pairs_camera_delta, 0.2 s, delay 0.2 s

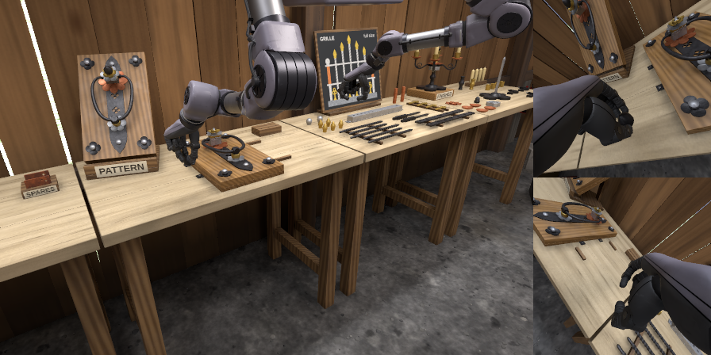R 313 -279 1242, 2 90 43, -84 -22 50, 14, tips 16 26 108, 23 66 110, 5 43 74, -11 40 66, -27 38 59. L -227 -56 994, 1 89 45, 74 30 -60, 20, tips 15 -29 124, 22 -65 126, 5 -63 126, -12 -42 56, -28 -39 52. Base. Camera 1323, -3 -90 -43

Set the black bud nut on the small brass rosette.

R: thumb thumb_x=+0 thumb_y=+0 thumb_z=+0 index index_x=+0 index_y=+0 index_z=+0 middle middle_x=+0 middle_y=+0 middle_z=+0 ring ring_x=+0 ring_y=+0 ring_z=+0 | L: position x=+0 y=+0 z=+0 grip=-14 thumb thumb_x=+1 thumb_y=-16 thumb_z=-5 index index_x=-1 index_y=+8 index_z=-2 middle middle_x=+0 middle_y=+8 middle_z=-3 ring ring_x=+0 ring_y=+0 ring_z=+1 little little_x=+0 little_y=+0 little_z=+1 | base forward=+17 left=-18 turn_left=+0.0
